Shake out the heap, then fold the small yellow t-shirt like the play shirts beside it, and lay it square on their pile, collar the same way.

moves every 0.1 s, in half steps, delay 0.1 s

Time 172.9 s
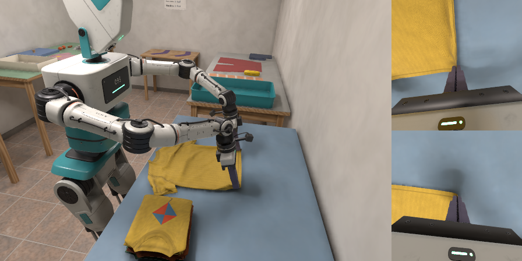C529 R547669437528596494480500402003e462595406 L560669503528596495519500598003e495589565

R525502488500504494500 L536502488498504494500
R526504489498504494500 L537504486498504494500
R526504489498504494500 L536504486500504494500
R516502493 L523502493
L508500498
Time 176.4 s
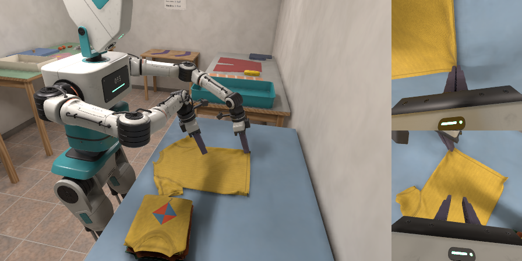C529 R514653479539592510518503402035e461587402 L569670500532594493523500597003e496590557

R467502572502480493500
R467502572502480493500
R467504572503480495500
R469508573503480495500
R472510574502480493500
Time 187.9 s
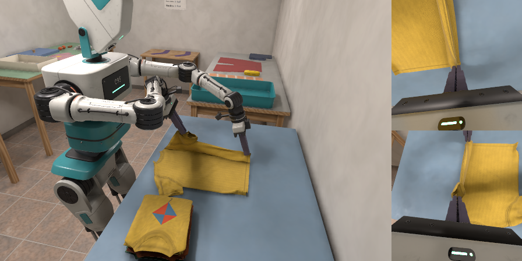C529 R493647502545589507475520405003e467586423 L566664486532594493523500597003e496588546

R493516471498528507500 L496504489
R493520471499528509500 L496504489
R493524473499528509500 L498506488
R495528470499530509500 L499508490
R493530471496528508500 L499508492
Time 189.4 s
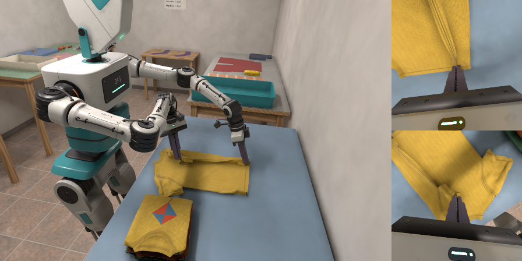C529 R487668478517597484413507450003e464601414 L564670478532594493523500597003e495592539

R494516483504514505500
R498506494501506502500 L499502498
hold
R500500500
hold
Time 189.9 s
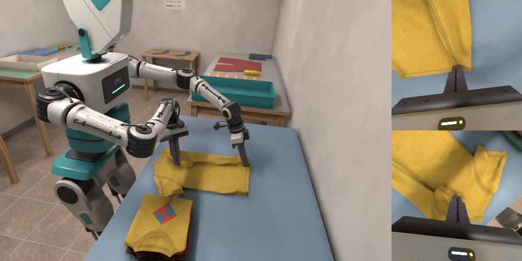C529 R486671475513598483409505458003e463602412 L564671477532594493523500597003e494593538

hold
R498502494 L499500496
R496502489 L499502492
R494502487 L499504490
R494502489500500500510 L497502490500500500510
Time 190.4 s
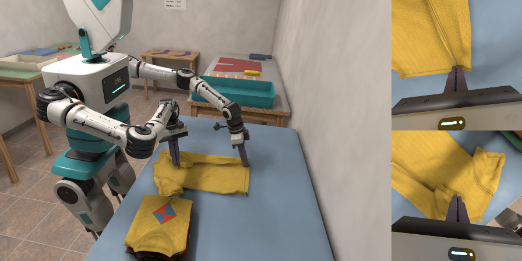C529 R486671473513598483409505458003e462602411 L564671476532594493523500597003e494593537

R496502493500500500506 L498500492500500500506
R494502496500500500512 L499500492500500500513
R494500496 L499500492
R492500496501500502517 L498500494500500500510
R493498498 L498498494
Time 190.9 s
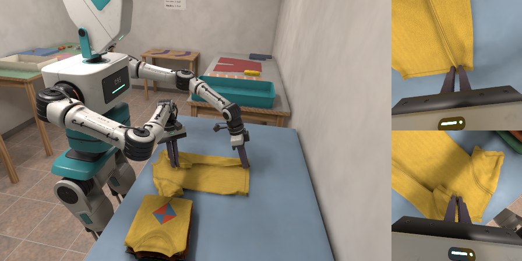C529 R484671471513598484410505458008e462603409 L563672474532595493523500597019e494593535

R494498500500500500522 L498498494500502500508
R495498497 L498498492
R495498497 L498498492
hold
L502500499
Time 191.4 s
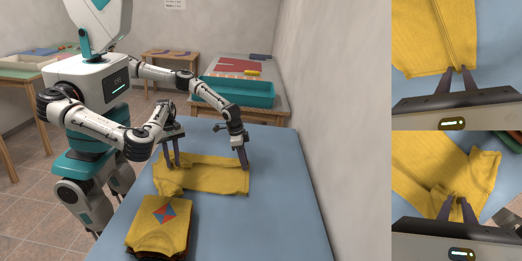C529 R482671471513598484410505458030e461603408 L563671472532595492524500597031e493593533

hold
hold
R497478497500500500503 L497478499500500500503
R494456494500500500506 L496456495500500500506
R493446492 L496446493
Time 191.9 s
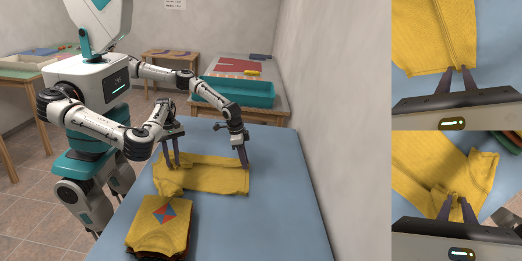C529 R482667471513598484410505458030e461602408 L563668472532594492524500597033e494592533

R494450489e503466489 L494454489e500470500
R496466480498504501500e502458487 L494470481499502496500
R493484471496508501500e498462482 L489490468497508490500
R489494459494510502500e492480475 L485500452496510489500
R487494447494510502500e485492467 L482498439496508487500
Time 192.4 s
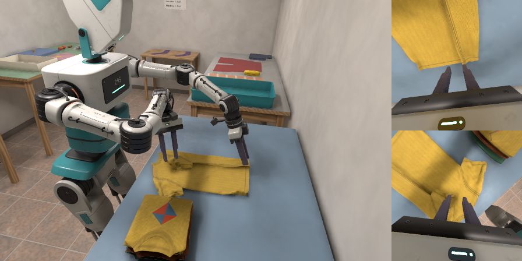C529 R480658465512598482408504461036e461593404 L561660466536593490527500596037e494586534

R486496437494510502500e478490452 L476498428496508487500
R487496433496510501503 L475498424496510489500
R485496433494510502500 L475498424496510489500
R483498434494510502500 L475500428494508487500
R485498440494510502500e471484457 L476500440494508487500
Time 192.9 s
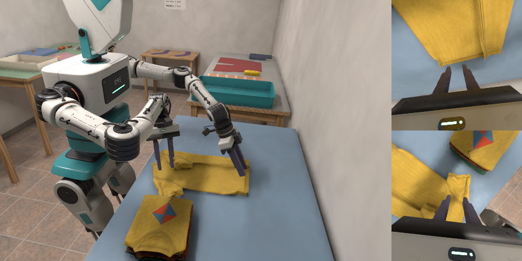C529 R476657446509597476404502471039e453591389 L553659444546587482536500593037e491588523

R489500447494508502500e476472466 L480500452496510489500
R492506456496506501500e478480471 L481508466
R494514462e476494472 L482518476499502498500
R497524465 L482526483
R499528471 L484532490
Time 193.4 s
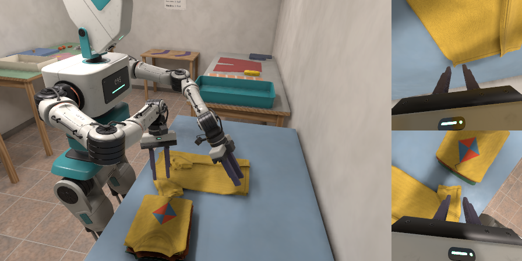C529 R473659435507596473403500475039e448587382 L548662435550584478540500592037e489589519

R499518484 L490524495
R500506494
hold
hold
R501512497500500500497 L505506496
R500526494500500500495 L510512492
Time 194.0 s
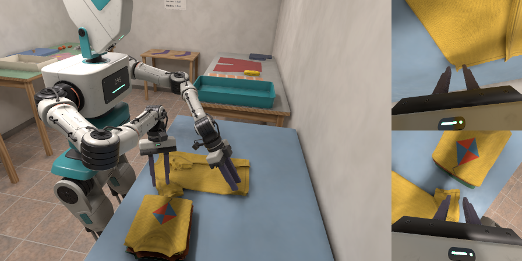C529 R473662432507596473403500475039e445589379 L547666434550584478540500592037e488592517

R499530492 L512516492501500502500
R502526493 L512514492501500502497
R500524494 L510512492
R500522494 L509514495
R501518496 L510514497500500500500
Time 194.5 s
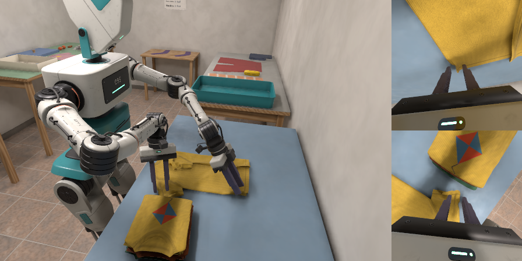C529 R473669430507596473403500475034e444592378 L550669432549585479540500592034e485595513

R501514496 L507512496
R501512496 L505510496
R501510497 L506510498
R502506499
hold
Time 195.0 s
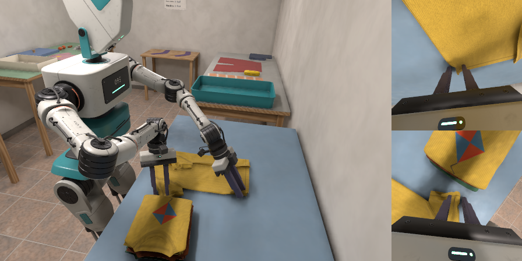C529 R474673429507596473403500475034e443594378 L552672432549585479540500592034e482598509

R500502500500500500489 L500502500500500500491
hold
L502502499
hold
R500502500500500500490 L500502500500500500490
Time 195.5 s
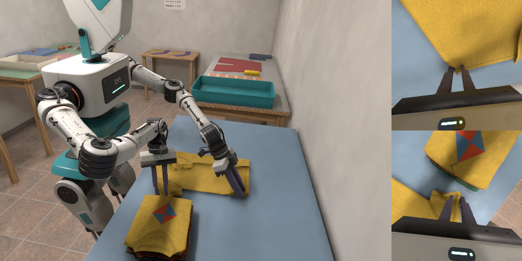C529 R474673429507596473403500475023e443594378 L552673432549585479540500592025e482598509

R502502499500500500490 L501502502
R504502501501500502494 L501502504500500500493
R504502501501500502494 L502502506501500502493
R507502502500500500495 L504502505501500502495
R509502501 L504502507
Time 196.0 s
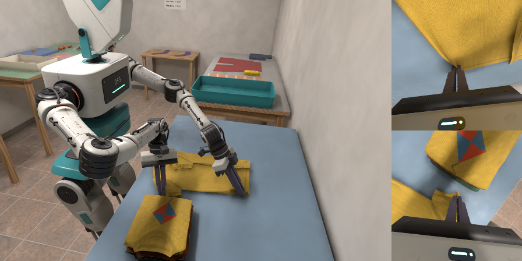C529 R474673429507596473403500475003e443594378 L552672432548585479540500592003e482598510

R509502501 L505502509
R509502501 L505502509
R507502502
L501502504
hold
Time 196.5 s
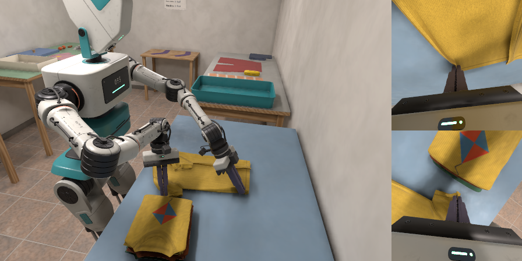C529 R476673429507596473403500475003e444594379 L553672434548585479540500592003e484598512

L503502501
hold
hold
R503492510499490498500 L501496502
R504482518497482499500 L501490504
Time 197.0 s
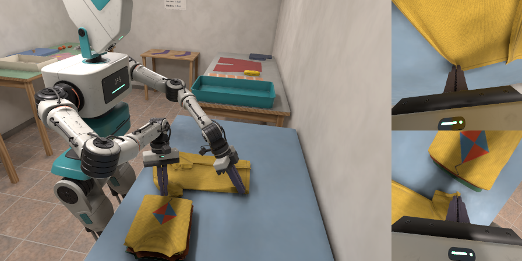C529 R476673429507596473403500474003e444594379 L553672434548585479540500592003e484598511

R506476523497478499500 L504484505
R506474523497478499500 L502482506
R504474524497478497500e514482512 L502484508
R504474526499478496500e516476516 L502486508
R505472530499474496500e515480514 L502486508e508484510
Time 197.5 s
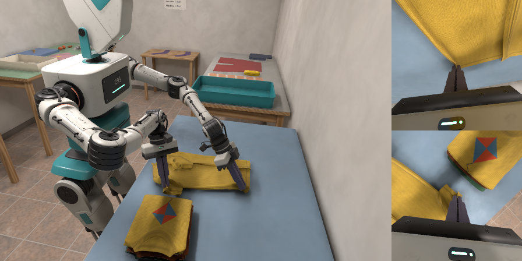C529 R477667436515595473411501455003e447591382 L553668436548585479540500592003e486595514

R508470531497468497500 L501488510
R508468531496466495500 L502486512
R507468534496466495500 L502488512
R507468535496466495500 L504488511
R509468535498466494500 L504490511
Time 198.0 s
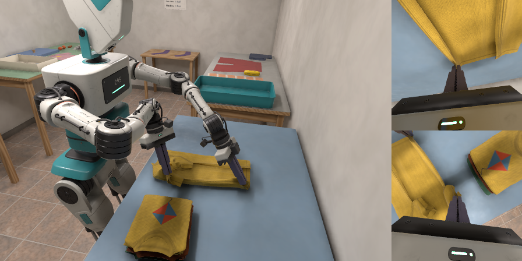C529 R479658445527594477428503430003e451586386 L554665439548585479540500592003e488592518

R509470533498466494500 L504492513
R508470531498466494500 L505492515
R506470532500464494500e500476506 L502492514
R506472532500464494500 L502494514
R508478531500464494500 L502496514
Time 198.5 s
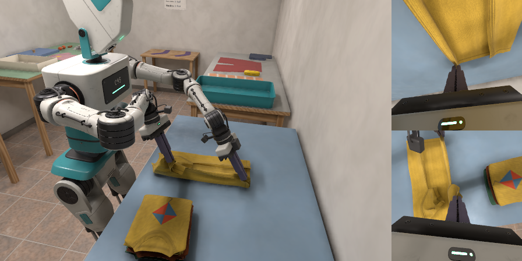C529 R481650454538591486455505411003e453580388 L555663442548585479540500592003e490590523

R510484530500466494500 L504498513
R508494531499466496500 L504500513
R506504532499466496500 L502502514
R506512532501468496500 L502502514
R506516532501468496500 L504504513
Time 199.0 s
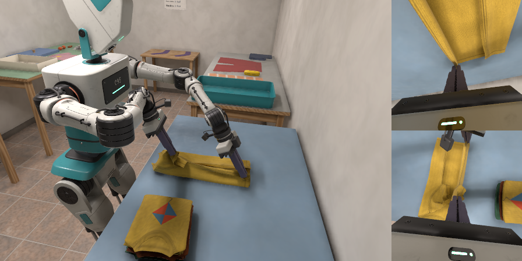C529 R484648462545589499486506401003e453579388 L556662446548585479540500592003e492589527

R507520529501468496500e499506503 L504506511
R508522531500468494500 L502506514
R506522532500470494500 L502506514
R507524534499470496500 L502508512
R507528534499470498500 L504510511
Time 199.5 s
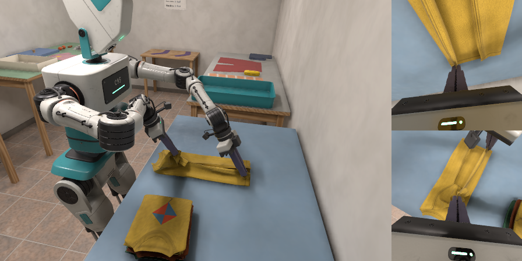C529 R486653471548587512516505401003e453581388 L556664450548585479540500592003e493589530

R509530533501470497500 L504512513
R509530533501470496500 L504512511
R506528532499470496500 L501512510
R506526532499472496500 L501510510
R507524534499472496500e508504512 L504510511
